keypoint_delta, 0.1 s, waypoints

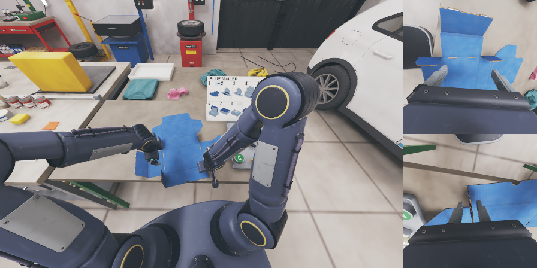R 34 665 305, -7 96 26, -97 0 -24, 32. L -221 569 347, -8 95 32, -22 -33 92, 106. Base. Camera 1588, 0 78 63, 100 0 0

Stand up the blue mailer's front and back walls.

R501500501466500490529500506 L500501502500499499501499499 B501500500
